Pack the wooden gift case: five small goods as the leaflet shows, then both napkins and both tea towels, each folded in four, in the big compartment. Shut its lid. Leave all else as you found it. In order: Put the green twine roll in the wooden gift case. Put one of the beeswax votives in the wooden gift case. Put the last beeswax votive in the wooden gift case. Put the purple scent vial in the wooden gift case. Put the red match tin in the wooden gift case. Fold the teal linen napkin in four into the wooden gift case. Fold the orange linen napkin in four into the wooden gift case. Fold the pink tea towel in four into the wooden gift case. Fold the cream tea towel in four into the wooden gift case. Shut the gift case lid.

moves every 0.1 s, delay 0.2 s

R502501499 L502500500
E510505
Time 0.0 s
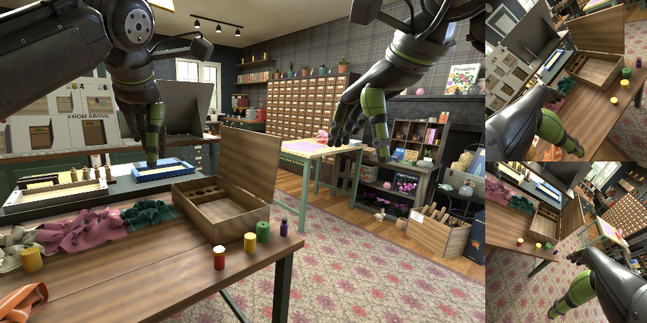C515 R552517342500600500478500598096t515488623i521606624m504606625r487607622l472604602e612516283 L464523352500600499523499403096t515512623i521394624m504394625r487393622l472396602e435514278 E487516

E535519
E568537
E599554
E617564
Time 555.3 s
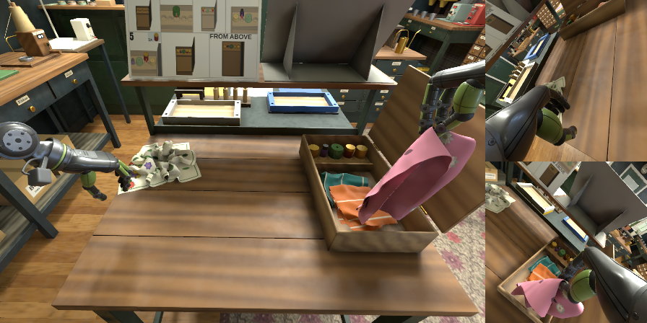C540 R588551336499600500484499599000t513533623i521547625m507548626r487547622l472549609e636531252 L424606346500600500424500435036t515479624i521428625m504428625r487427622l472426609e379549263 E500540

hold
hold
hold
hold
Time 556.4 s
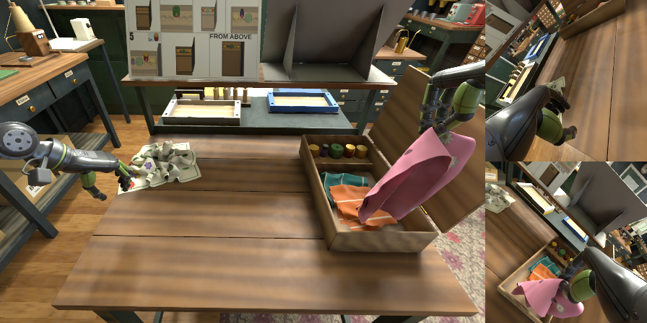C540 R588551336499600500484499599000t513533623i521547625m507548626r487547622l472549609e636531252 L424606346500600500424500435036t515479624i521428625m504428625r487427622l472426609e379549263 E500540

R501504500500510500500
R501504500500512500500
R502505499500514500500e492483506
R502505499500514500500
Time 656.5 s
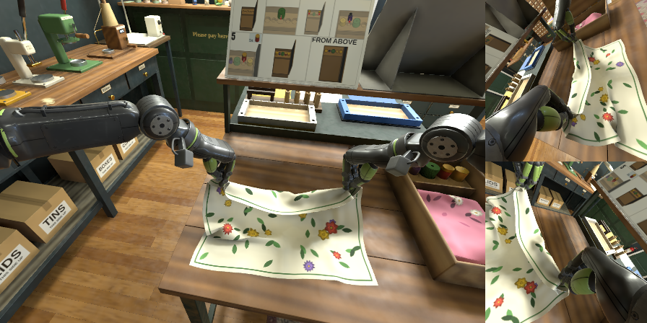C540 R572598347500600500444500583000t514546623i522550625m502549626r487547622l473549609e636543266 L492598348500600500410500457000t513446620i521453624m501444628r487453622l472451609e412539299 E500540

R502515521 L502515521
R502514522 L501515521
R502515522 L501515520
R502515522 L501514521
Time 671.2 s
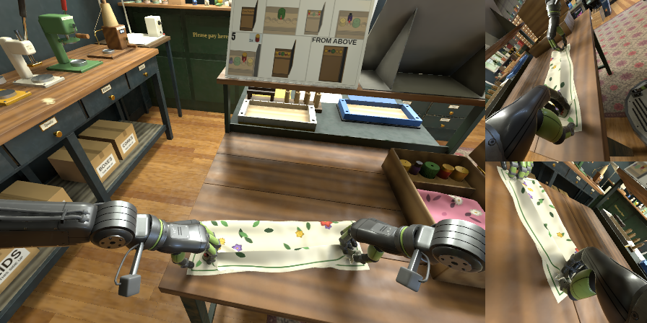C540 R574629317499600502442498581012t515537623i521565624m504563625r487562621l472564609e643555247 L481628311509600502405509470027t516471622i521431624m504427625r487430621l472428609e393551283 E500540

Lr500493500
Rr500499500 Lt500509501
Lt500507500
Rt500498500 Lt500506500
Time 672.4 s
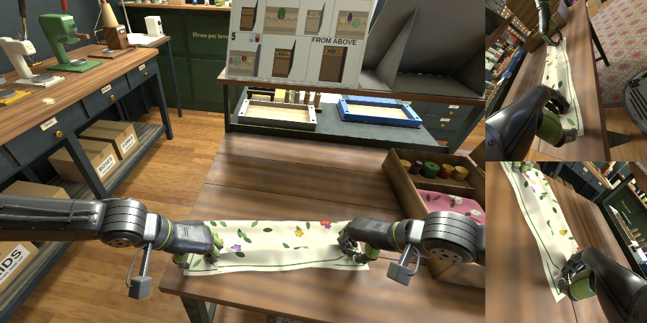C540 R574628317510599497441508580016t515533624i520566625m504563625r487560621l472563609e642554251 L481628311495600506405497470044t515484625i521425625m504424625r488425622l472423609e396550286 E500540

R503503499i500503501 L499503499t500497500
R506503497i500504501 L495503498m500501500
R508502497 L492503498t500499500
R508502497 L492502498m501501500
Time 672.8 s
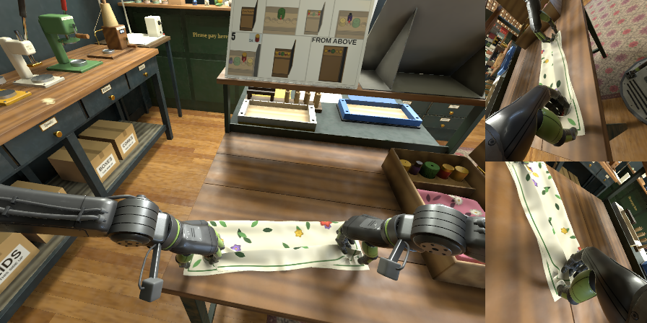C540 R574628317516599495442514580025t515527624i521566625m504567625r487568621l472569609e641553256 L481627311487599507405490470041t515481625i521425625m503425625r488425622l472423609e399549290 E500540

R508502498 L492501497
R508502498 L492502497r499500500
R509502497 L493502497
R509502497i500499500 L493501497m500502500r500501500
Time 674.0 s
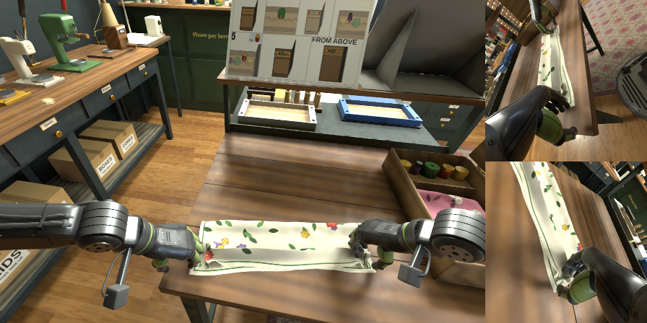C540 R581627314516598494442514580026t515527624i521567625m504567625r487568621l472569609e643554248 L469627309487599507405489470039t515480624i521426625m504426625r488425622l472423609e390548279 E500540

hold
hold
hold
R502496500501501503500t500488500i501513500m500512500r500511500l501510500 L503496500499497498500t500510500i500490500m500490500r500490500l501492500
R502490500502502506500t500483500i501521500m500517500r500512501l500517500 L504490500498495495500
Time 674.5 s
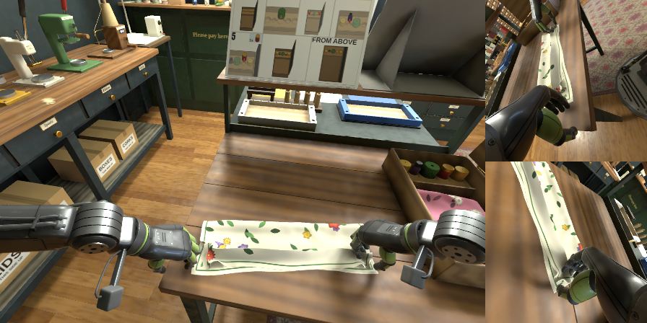C540 R582628314516598494442514580026t515527624i521567625m504567625r487568621l472569609e643554246 L468627308487599507405490470040t515481624i521426625m504426625r488425622l472423609e389548277 E500540

R501484499504502510500r500512500 L505485500496493492500
R500482500504503512500i500507500r500508500l500507500 L507482501495490491500l500496500
R498486501503504509500i499500500l500502500 L512486503497487493500
R495492502501505504500i499498500 L517493505499486497500
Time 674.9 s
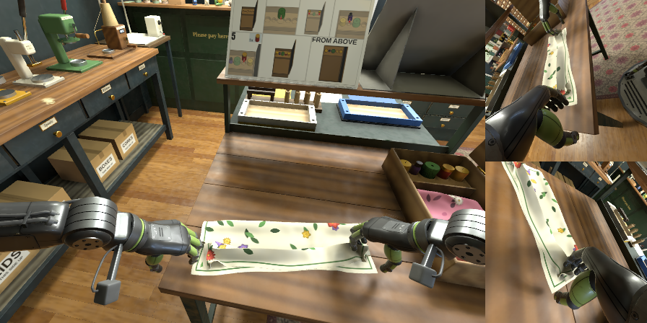C540 R581623314508600497443507582057t515512625i522585625m504582625r487580622l472585609e644554241 L469623308493600503407495464058t515489625i521417625m504416625r488416622l473416609e387548275 E500540

R492497503500506501500 L520499506499485499500
R491500504499506501500i500499500 L522501507499484500500
R491501504499506500500 L523502507500484500500e506506509
R490501504500506500500 L524502506500484500500e508506511
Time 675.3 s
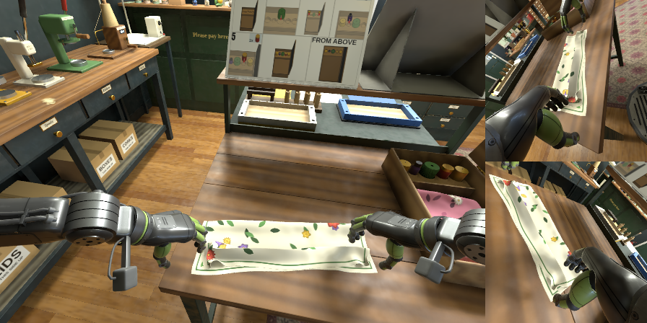C540 R578619315500600500449500586060t515510624i521585625m504584625r487585622l472587609e644555239 L474618311500600500416500445059t515490624i521416625m504416625r488415622l473413609e389548278 E500540

R489500504500506500500 L523502506500484500500e509506511
R489500504500506500500 L523501507500484500500
R489501503500506500500 L522501507500484500500
R489501503500506500500 L522501507501483500500
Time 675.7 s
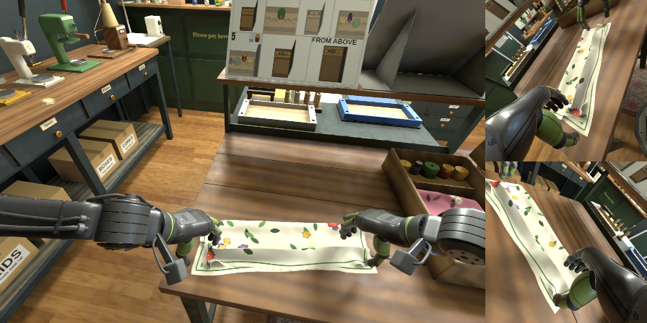C540 R573619317500600500457500590060t515510624i521584625m504584625r487585622l472587609e643554246 L483619314500600499432499427059t515490624i521416625m504416625r488415622l473413609e398550289 E500540

R490501504500507500500 L523501507501483500500
R489501504500507501500 L523501507500484500500
R489501503499506501500e488493537 L522501507500484500500
R490503503499505500500e485494539 L522503506500485500500
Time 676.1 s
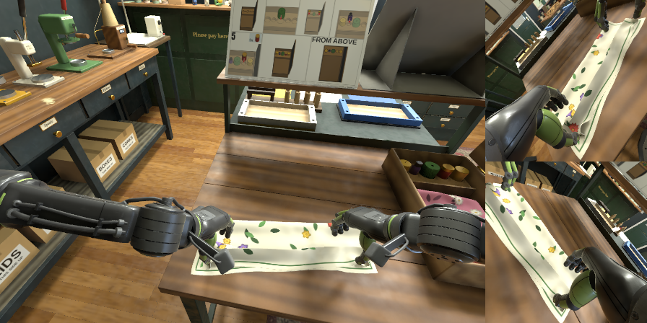C540 R567619319501600500466500594060t515510624i521584625m504584625r487585622l472587609e642553254 L492619317500600500452500412059t515490624i521416625m504416625r488415622l473413609e410553299 E500540

R491509503500505499500e485497539 L519509504500488500500
R493517502500504500500 L515517503500491500500
R496518501 L510519501
R499516500 L505517499
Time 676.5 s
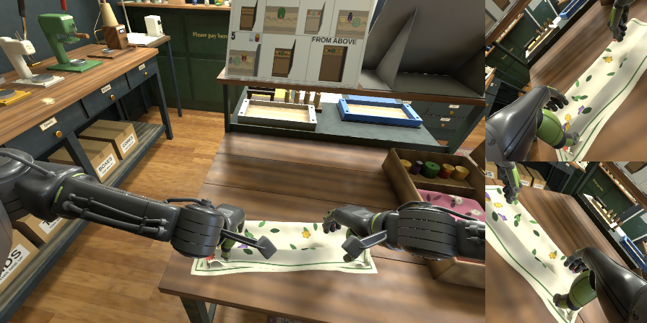C540 R562620320500600499475501597060t515510624i521584625m504584625r487585622l472587609e639552262 L501620320500600499472499404059t515490624i521416625m504416625r488415622l473413609e423557306 E500540

R500510499 L503510499e487501494
Le486497494
hold
hold
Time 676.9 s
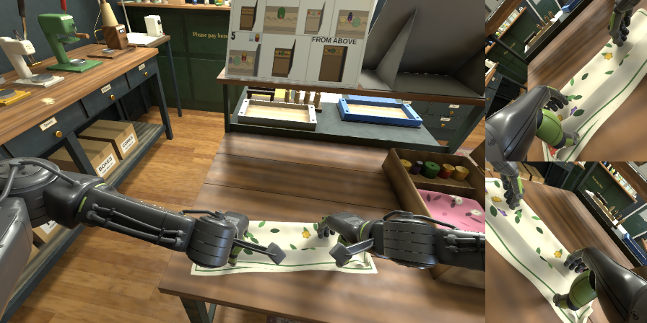C540 R560626320500600499476501597060t515510624i521584625m504584625r487585622l472587609e637554266 L503627320500600499476499403059t515490624i521416625m504416625r488415622l473413609e427561308 E500540

hold
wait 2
L500500500
hold
hold
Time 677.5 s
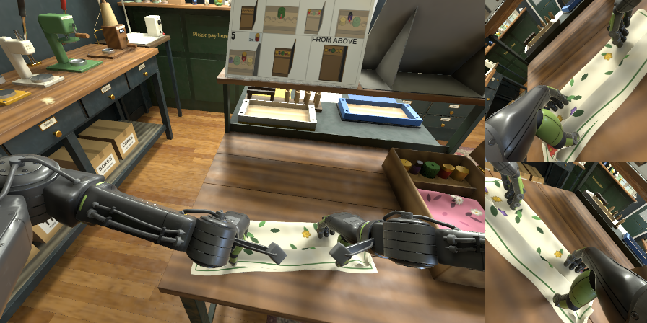C540 R560626321500600499476501597060t515510624i521584625m504584625r487585622l472587609e637554266 L503626320500600499476499403059t515490624i521416625m504416625r488415622l473413609e428561308 E500540

hold
R502505500 L501504499
R502508500 L501507499501500501500
R502506500 L501506499
hold
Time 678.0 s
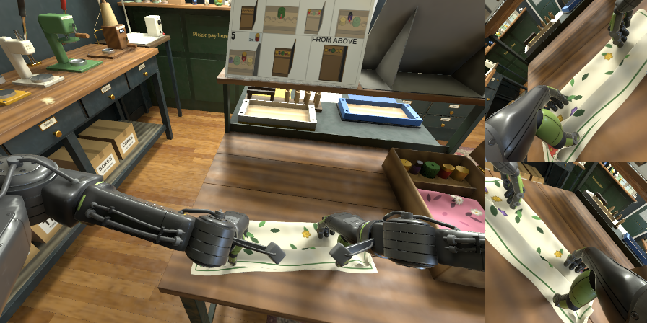C540 R560626321500600499476501597060t515510624i521584625m504584625r487585622l472587609e637555266 L503626320500600499476499403059t515490624i521416625m504416625r488415622l473413609e427561308 E500540

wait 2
L502501499
R502503500 L502502499
R502504500 L502503500
R501504499 L501504500
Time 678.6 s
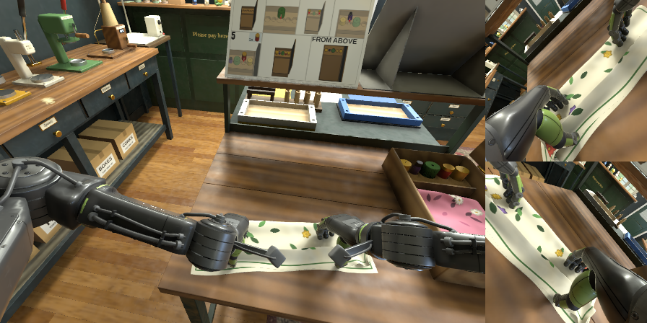C540 R560628321500600499476501597060t515510624i521584625m504584625r487585622l472587609e637555266 L503628320499600500476500403059t515490624i521416625m504416625r488415622l473413609e428562308 E500540

R501505499
hold
R502504500t501500500
Lt500501500
Rt502500500m501501501
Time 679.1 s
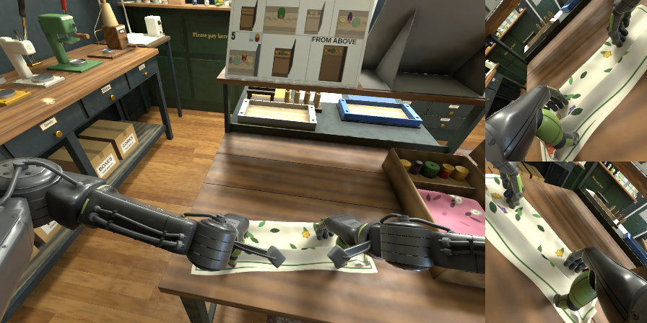C540 R560628321500600500476500597060t514509624i521584625m504584625r487585622l472587609e637556267 L503628320500600500476500403059t515490624i521416625m504416625r488415622l473413609e428562308 E500540

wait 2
Rt501488500i501513500m500515500r500512500l500510497 L501503500500500500500t500513500i500488500m500487500r500488500l500491497
R501504500500500500500t501481500i500517500m500522500r500513500l500513496 L501503501499500500500t500520499m500480499r500486500l500488496
R501504501t501480499i500517499m500523499r500512500 L501503502t501521498i500489500m500479498r500487499l499490496
R501504502t501486498m500517499r500506500l500504498 L502503503t501515497i500494500m500485498
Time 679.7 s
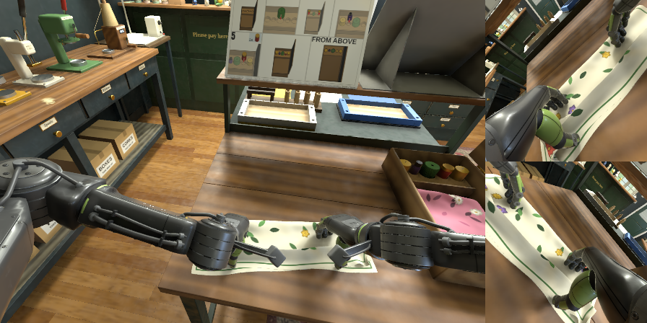C540 R560628321500600500476500597072t515503625i521591626m504589625r487591622l472593608e637555267 L503628320500600499475499403072t515496625i521409626m504410625r488408622l473407608e428562308 E500540

R501503503t501493498i500500499m500509499 L502503504m500492499
R501503503t499506502i500495502m500498501r500497500l500499501 L502503504t500497501i500498500m500499500
R501503503t499519504i500491502m500491501 L502503503t499493502m500506501
R501504503t499530504i500486503m500488501 L502503503t499492502i500498500m500508502
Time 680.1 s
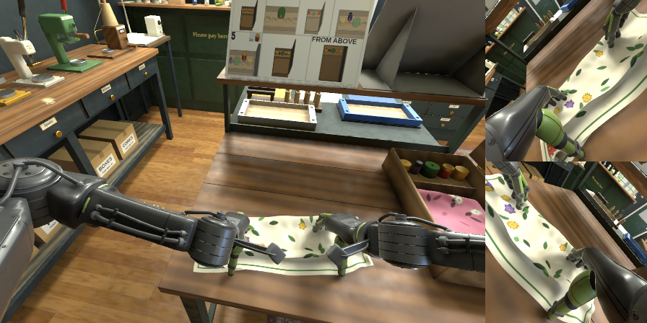C540 R560629322500600500476500597096t516486623i521602625m504609625r487600622l472598606e636556268 L503628322500600499475499403096t516515622i521401626m504392624r487400621l472403606e428562308 E500540

R502504503t501533502i500484502m500488501 L502503503
R502505503t501524501i500491501 L502503504t500495501i500501500m500502501r500505500l500501500
R502506502t501507500i500498499r500498500l500499501 L502504504t500492502i500504501m500503501
R502505501t500505497i500487496m500482498r500493500l500494503 L502504503t500489502i500505501m500503501
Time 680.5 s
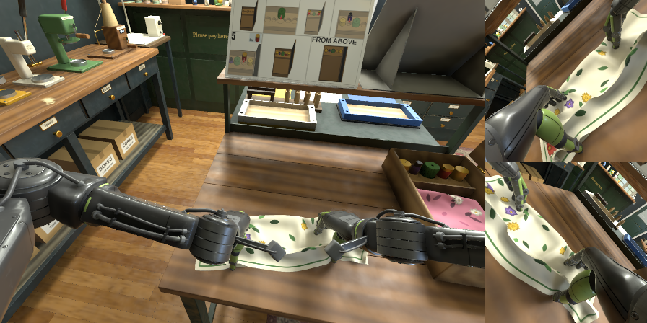C540 R560628324500600501476499597059t516518627i521587629m504595626r487596622l472597606e636555269 L504628323500600500475500403092t515506624i521401626m504397625r487400621l472403606e428562308 E500540

R502505501t500506496i500488496m500484499r500481500l500482503 L502504502t500493501i500503500m500502500
Rt500502497i500491496m500490499r500482500l500482502 L501504501t500497500i500501499
Rt500505499i500492498m500490500r500481500l500482500 Lr500501500l499498499
Rt500502500i500494500m500492500r500487500l500489500 L501503499t500501499r500502500
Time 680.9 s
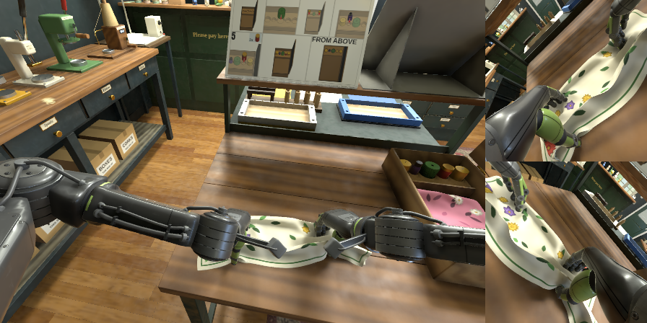C540 R560628325500600500476500597037t516525624i521575626m504579625r487583622l472583610e636555269 L504628324500600500476500403080t515498626i521405626m504401625r488404621l473407608e428562308 E500540

Rt499501500m500494500 Lt500501499r500503500l499499500
Rt499498500i500499500m500499500 Lt500502499
Rl500498500 Lm500501501r500502500l500499500
R502504499r500499500 Li500501500m500501500r500502500
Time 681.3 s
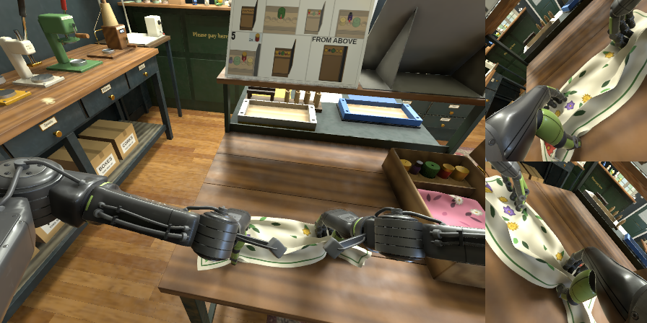C540 R559628325500600500476500597030t515526624i521571625m504572625r487567622l472569609e636556269 L504628324500600500476500403081t515499625i521405626m504401625r488407621l473408608e428562308 E500540

Rt500499500
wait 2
Lm500501501
R502503498t500498501i500501501m500501501r500502500l500502500 Ll500501500
R502503497t500491501i500507501m500507501r500510500l500510501
R503504496t500485500i500514500m500513500r500514500l500518500
R503504496t500485500i500515500m500514500r500517500l500518499
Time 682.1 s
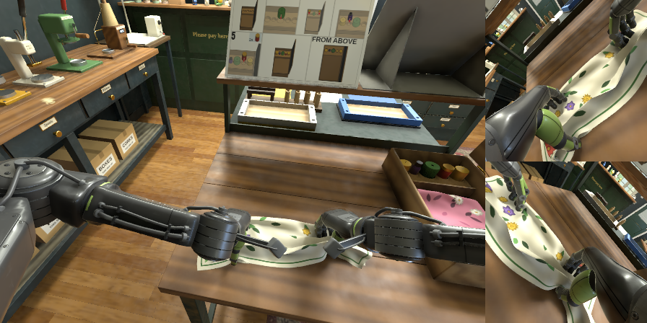C540 R559628325500600500476500597034t515523624i521571626m504573625r487568622l472569610e636556269 L504628324500600500476500403082t515501624i521405626m504402625r488409621l473408608e428562308 E500540

R503504496i500514499m500512500r500512499
R502503496i500510499m500508500r500507499
R502503496m500506500
R503503497i501502500
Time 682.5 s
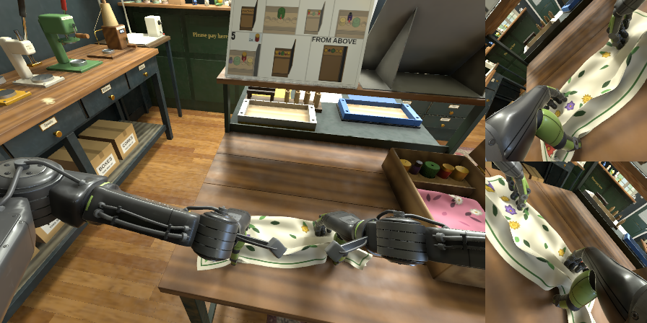C540 R560628323500600500476500597065t515507625i521587625m504587625r487586622l472589609e636556269 L504628324500600500476500403082t515501624i521405626m504402625r488409621l473408608e428562308 E500540

R503503497i500498501
R503504496i500496501m500501501
R503504496m500500501
R503504496i500497500m500498501
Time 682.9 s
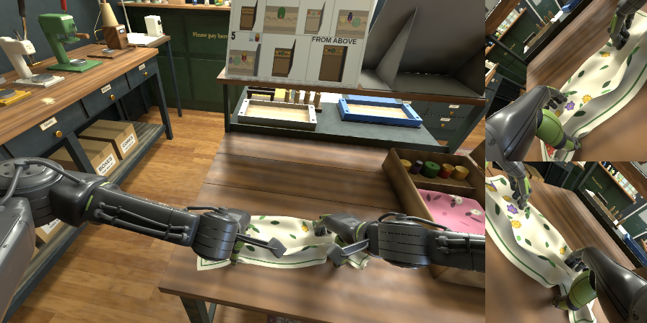C540 R560629322500600500476500597070t515506625i521590625m504591625r487588621l472589609e637556268 L504628324500600500476500403082t515501624i521406626m504402625r488409621l473408608e428562308 E500540

R503504496i500497500
Rm499496501
Rm499495501
hold
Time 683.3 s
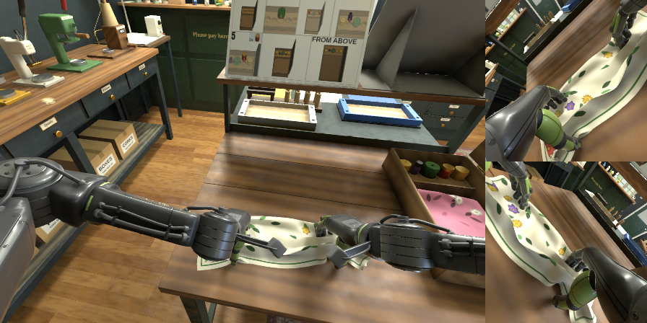C540 R560628321500600501476499597068t515507625i521587626m504592625r487588621l472589609e637556267 L504628324500600500476500403082t515501624i521406626m504402625r488409621l473408608e428562308 E500540

Rm500495501
Ri500501500m500495500
hold
R502501498t500511500i500489500m501488500r500488500l501487500 L501499499t500493501i500503500m500503500
R502494498m501488500 L501492499t501483501i500509501m500506500
R503483499t500510500i500490500m500490500r500494500 L500482500t501472499i500514501m500509500
R504472500t500503500r500497500 L499472500t501472497i500515500m500509500r500503500l500501501
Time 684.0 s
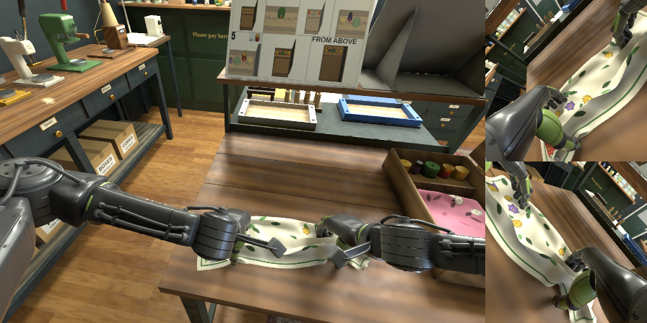C540 R560628321500600501476499597061t515509625i521585626m504585626r487585621l472586610e637556266 L504628324500600500476499403080t515499625i521406626m504402625r488409621l473408608e428562308 E500540

R506473500500497500500t500503500 L496472499500503500500t499506499i500498499m500504500r500506500l500509501e475478490
R506486499t500503499i500496499m500498499r500491500l500494500 L497485498t499507500i500504499m500512500r500513500l500515501e474484490
R504497500t500501500i500499500m500499500r500495500l499497500 L499497499500502500500i500505499m500512500r500513500e480496490
Ri500501500r500501500l500502500 Lt500499500i500504500m500511500r500505500l500504500e481502491
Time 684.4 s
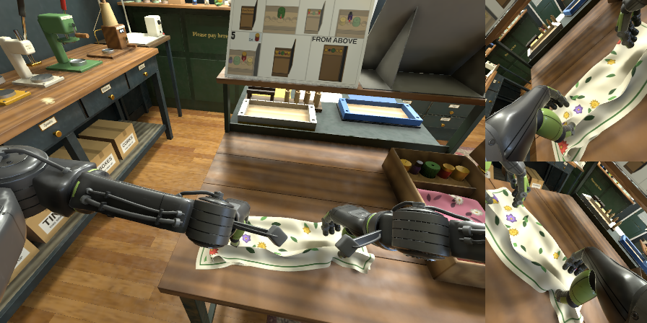C540 R561618321500600500475500597042t515518625i521575626m504575626r487576621l473576609e639553262 L503618324500600499474499403042t516474624i521420626m504412625r488412621l473411609e426555307 E500540

Ri500502500 Li500504500r500504500l500501500
Rl500503500 L501501500t501491498i500506499m500502499
R502501499 Lt500501500i500502500m500501500r500501500
Rt500499500i500502500m500502500r500502500l500502500 L502500498t500504500i500497500m500497500r500498500l500497500
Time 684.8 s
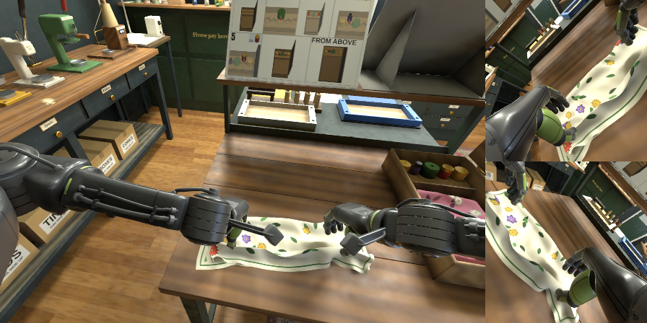C540 R562618321500600500474500596040t515519625i521574625m504574625r487574621l473576609e639552262 L502618324500600499472499404042t515481624i521423626m504425625r488423621l473422609e425555307 E500540

R500500500500497500500t500491500i500509500m500509500r500509500l500509500 L500498499t500517501i500485501m500487501r500488500l500490500
R497499501500493500500 L497494500500501499500i500487500
R493498502500488500500 L492488500500502498500m500492500r500492500
R490497503500484500500 L488484499499503497500t500503500l501499500
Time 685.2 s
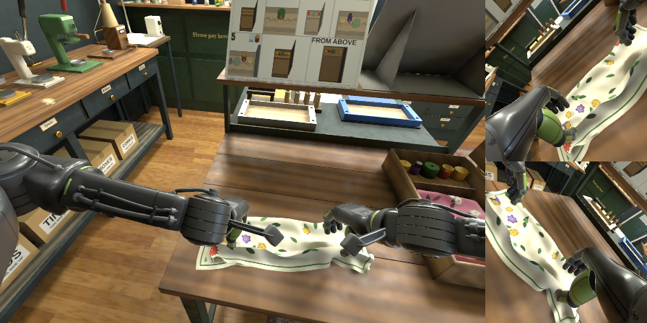C540 R562618321500600500472500596046t515517625i521578625m504577626r487578622l472580609e639552262 L502617324500600499472499404048t515484624i521421626m504421625r488420621l472418609e425555307 E500540

R489497504500481500500 L487481500499503497500
R489497504500480500500 L487481500499503497500
R489497504500480501500 L488481500499504497500l500499500
R489496504500481501500 L488481501499504497500
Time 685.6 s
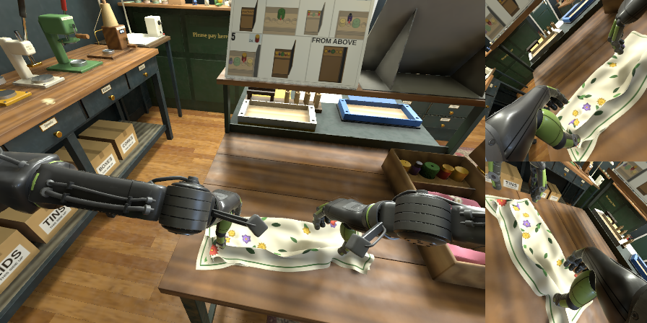C540 R557617322501600500452500588058t515510625i521583625m504583626r487583621l472586609e638551264 L497611324504600498469500405066t515494625i521413625m504413626r488413621l473413609e416551303 E500540

R489496504500481500500e486486527 L487481501499503497500l500499500
R488498503500480500500 L487481502499503497500l499498500
R488500504500480500500 L486482503498503496500
R488503503500481500500 L485483505497503494500l500499500
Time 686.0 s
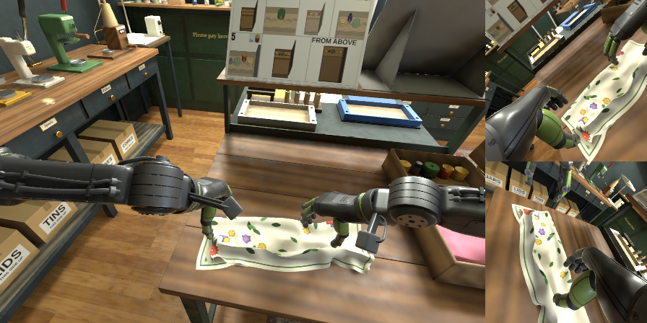C540 R551615324500600500429500570058t515510625i521583625m504583626r487584621l472586609e636549268 L491602324508600497464500407066t515494625i521413625m504413626r488412621l473412609e407547296 E500540

R488504503500481500500 L485483506497503493500
R488506503500480500500 L486483507497503493500e469498464
R488506504500480500500 L486483508497503493500e473500466
R488506504500480500500 L485483508496503493500
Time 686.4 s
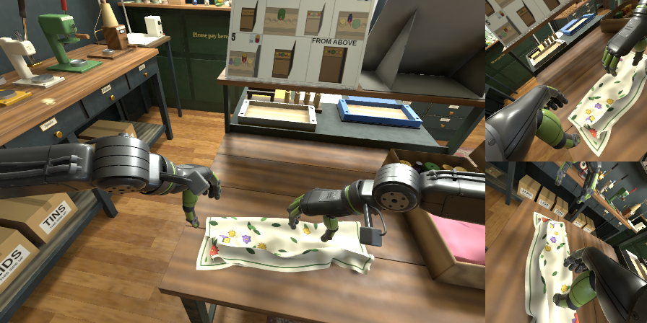C540 R545616326500600500412500547058t515510625i521583625m504583626r487584621l472586609e632547275 L485595326516598493460500409066t515494625i521413625m504413625r488412621l472410609e398545288 E500540

R487506504500480500500 L485483507496503492500
R487506504500481500500 L485484507497503493500
R490505503500484500500 L488486506497502494500
R493504502500488500500 L492490504497502495500
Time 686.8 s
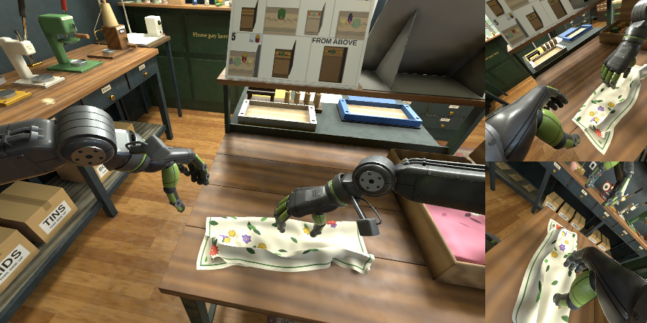C540 R539618327500600500402500519058t515510625i521583625m504583626r487584621l472586609e627550283 L478587329527595487455500410066t515494625i521413625m504413625r488412621l473410609e392544280 E500540

R497503501501493500500 L497495502
L500499500
L502500499
R502501500500500500500 L502500499500500500500
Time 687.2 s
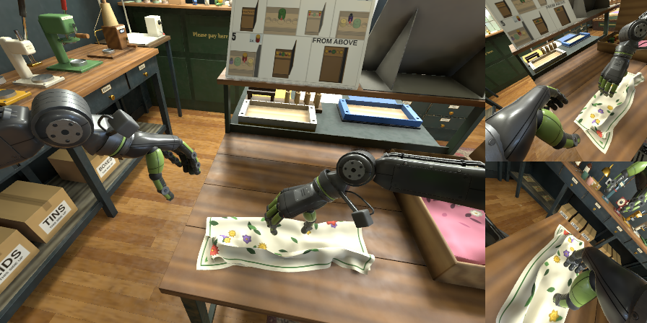C540 R535619328501600500400501501058t515510625i521583625m504583626r487584621l472586609e623553288 L474582331533593482453500412066t515494625i521413625m504413625r488412621l473410609e389545276 E500540

R501501500 L502501499
hold
R501507499
R501515498e487498512
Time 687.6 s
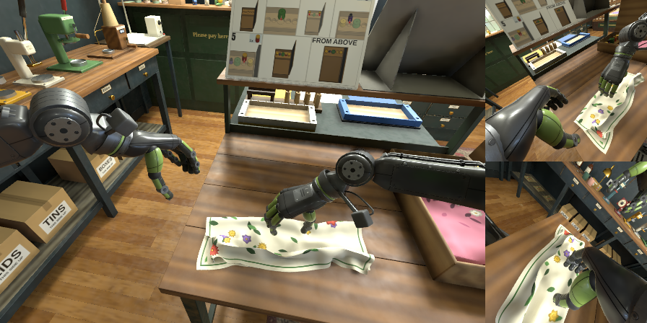C540 R535619328501600500400501500058t515510625i521583625m504583626r487584621l472586609e623553288 L474581332533593483453500412066t515494625i521413625m504413626r488412621l473410609e389545276 E500540

R501521498
R501522498
R501516498
R502507499
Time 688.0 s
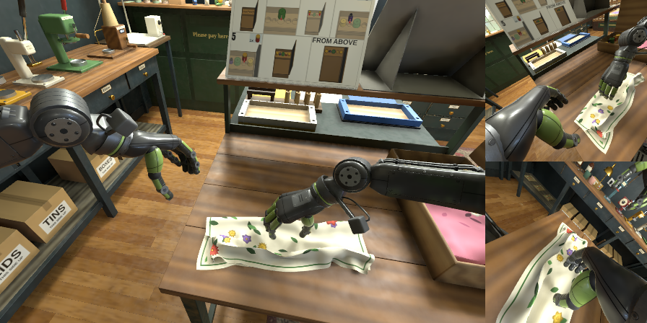C540 R535624328501600500400501500058t515510625i521583625m504583626r487584621l472586609e622554289 L474581332533593482453500412066t515494625i521413625m504413626r488412621l473410609e389545276 E500540

R502502500
R502501500499500500500
hold
R501501500
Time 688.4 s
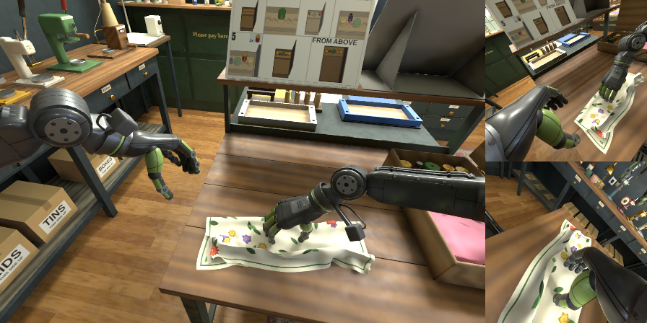C540 R535628327501600500400501500058t515510625i521583625m504583626r487584621l472586609e622556289 L474581332533593482453500412066t515494625i521413625m504413626r488412621l473410609e389545276 E500540

hold
R501502500
R502504500
R502505500
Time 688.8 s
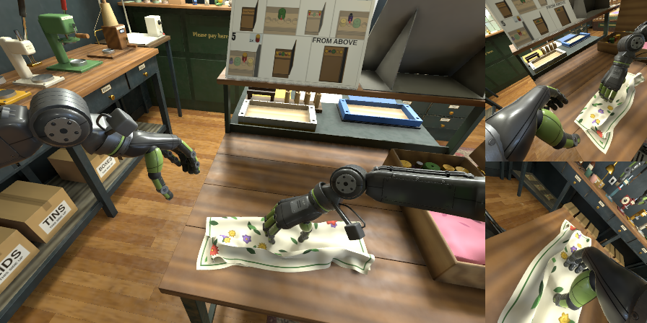C540 R535628327501600500400501500058t515510625i521583625m504583626r487584621l472586609e621557289 L474581332533593482453500412066t515494625i521413625m504413625r488412621l473410609e389545276 E500540

R502505500
R502505500
R502505500m500501500
hold
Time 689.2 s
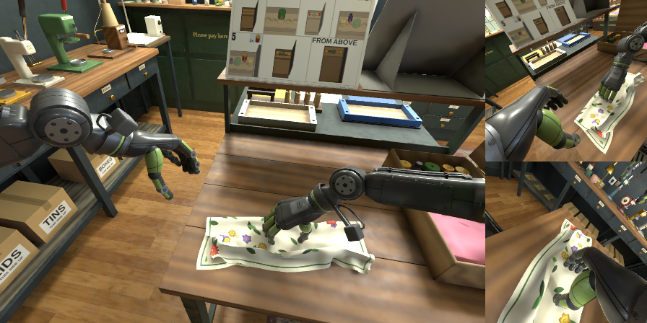C540 R535629328500600500400500500058t515510625i521583625m504583625r487584621l472586609e621557290 L474581332533593483453500412066t515494625i521413625m504413626r488412621l473410609e389545276 E500540

Rt500501499
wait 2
Rt501501500m501502501
hold
Rt500504501i500498501m500499501r500498500l500497500
R502505499500500500500t500506501i500495501m500496501r500495500l500495500
Ri500495500m500495500l500495500
